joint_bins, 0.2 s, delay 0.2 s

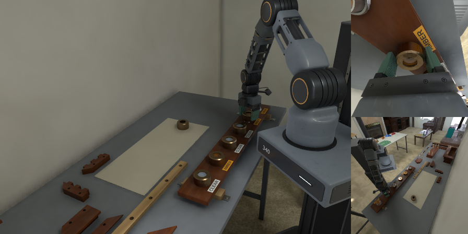R joints 99 46 109 0 26 -110, -5 -420 868, 0 1 -100, -19 98 1, 65. Torso joints 587. Base. Camera 705 584 1474, -29 -85 -45, -93 36 -6

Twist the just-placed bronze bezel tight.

128 128 129 131 126 206 142 128 128 128 128
